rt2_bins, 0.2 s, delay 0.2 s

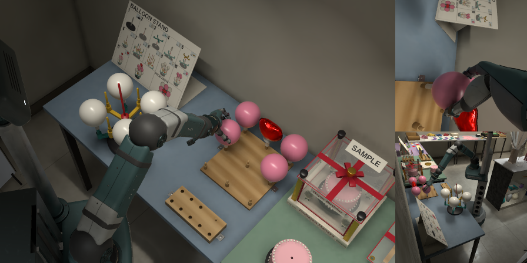R 548 464 151, 57 -8 -82, 14 99 0, 85, tips 15 -2 125, 21 99 126, 4 97 125. Base. Camera 243 -533 1597, 11 57 -82, 98 -18 1

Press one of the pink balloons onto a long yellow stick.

0 127 129 150 128 128 128 72 128 128 128 128 128 128 128 128 128 128 128 128
